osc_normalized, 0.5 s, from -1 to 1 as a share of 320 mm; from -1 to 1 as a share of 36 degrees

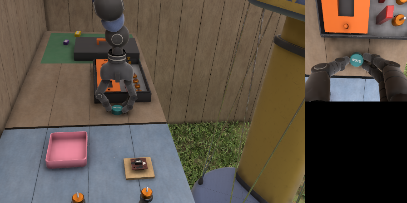R 637 -209 829, -1 0 -100, -92 39 1, 35, tips 0 -29 177, 15 28 178, -15 27 178. Base. Camera 1038 614 1412, -48 -71 -52, -85 52 7

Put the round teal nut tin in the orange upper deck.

[-0.001, -0.007, 0.073, 0.001, 0.001, -0.007, 0.76, 0.000, 0.013, -0.005, 0.000, -0.012, -0.002, 0.000, -0.012, -0.003, 0.000, 0.000, 0.000]
